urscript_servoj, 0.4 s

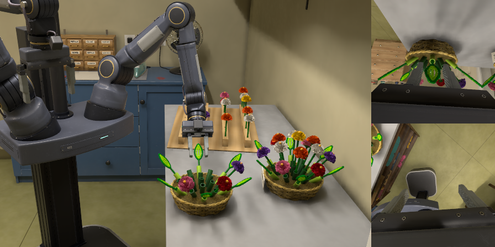R joints 0 6 16 95 -21 86 19, 389 -216 1204, 0 0 -100, 0 -100 0, 110. L joints 17 40 -19 117 96 42 17, 479 255 908, 59 -49 -64, 65 76 1, 42. Torso joints 582. Base. Camera 1312 -613 1512, -67 64 -38, 69 73 2
servoj([-0.0067, 0.0968, 0.2756, 1.6521, -0.3628, 1.5027, 0.3282]) # right
rq_move(0) # right
servoj([0.2947, 0.6971, -0.3285, 2.0480, 1.6840, 0.7270, 0.2920]) # left
rq_move(156) # left
set_torso([0.582])
set_base([0.000, 0.000, 0.0000])

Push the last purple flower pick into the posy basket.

servoj([-0.0066, 0.0959, 0.2756, 1.6531, -0.3627, 1.5023, 0.3282]) # right
servoj([0.3116, 0.6336, -0.3539, 2.0816, 1.6118, 0.7447, 0.3281]) # left
set_base([0.000, 0.000, -0.0006])
